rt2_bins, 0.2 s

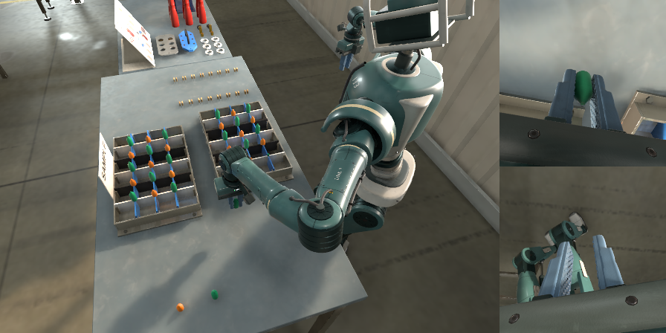R 267 -358 171, 0 0 -100, -38 -93 0, 24. L 295 440 93, 1 0 -100, 65 76 0, 17. Base. Camera -28 860 898, 35 -54 -76, -84 -54 0

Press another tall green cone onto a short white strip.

0 128 128 128 128 128 128 200 133 90 129 128 128 128 255 128 128 128
